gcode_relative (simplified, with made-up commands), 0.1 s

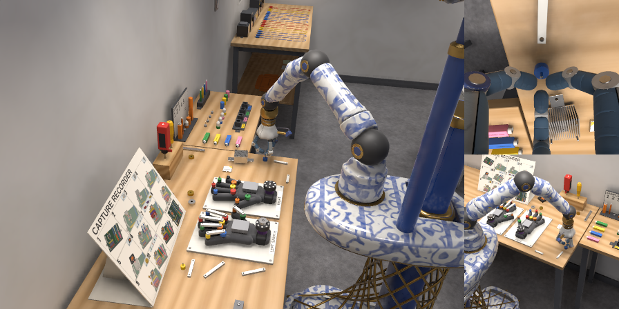R 405 -394 35, 0 0 -100, 58 81 0, 13, tips 0 -15 132, 12 7 132, -13 7 132. Base. Camera 289 1164 1013, 14 -83 -54, -98 -18 3

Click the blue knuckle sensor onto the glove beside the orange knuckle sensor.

G91 G1 X-0.1 Y0.4 Z-6.3 A0.0 B0.0 C0.0 S12.8
M100 (thumb) 0.0 1.1 0.2
